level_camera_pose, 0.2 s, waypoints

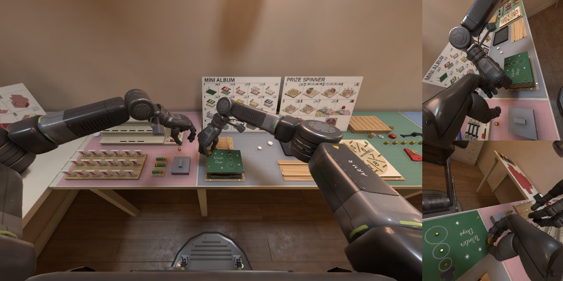R -8 525 391, 2 100 0, -81 2 -58, 10, tips 14 34 124, 24 59 126, 6 58 125, -9 40 63, -21 39 56. L -106 429 379, 0 100 -1, -87 0 -50, 28, tips 15 -25 125, 24 -68 125, 6 -68 126, -10 -40 66, -21 -39 59. Base. Head 0 47. Camera 601, 0 75 66, 100 0 0
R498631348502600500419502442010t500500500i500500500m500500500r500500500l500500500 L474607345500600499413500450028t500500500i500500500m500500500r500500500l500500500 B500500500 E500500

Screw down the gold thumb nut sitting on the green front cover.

R498631348501600500401501513000t503515495i498489496m500493497r500500496l500500498 L473607345500600500413500450028
